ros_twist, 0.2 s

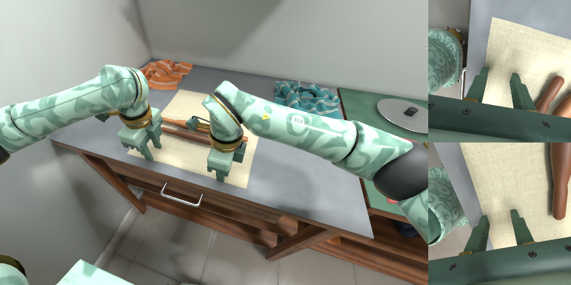R 453 73 793, 0 0 -100, 100 0 0, 36. L 453 287 793, 0 0 -100, 100 -1 0, 36. Base. Head 18 50. Camera 224 24 1188, 61 20 -77, 31 -95 0

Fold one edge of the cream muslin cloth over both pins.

right_twist: {linear: {x: 0.026, y: -0.001, z: 0.005}, angular: {x: -0.03, y: -0.02, z: 0.00}}
right_gripper: {position: 0.033}
left_twist: {linear: {x: 0.027, y: -0.002, z: -0.001}, angular: {x: 0.00, y: 0.00, z: 0.00}}
left_gripper: {position: 0.033}
cmd_vel: {linear: {x: 0.000, y: 0.000}, angular: {z: 0.00}}
head: {pan: 0.00, tilt: 0.00}
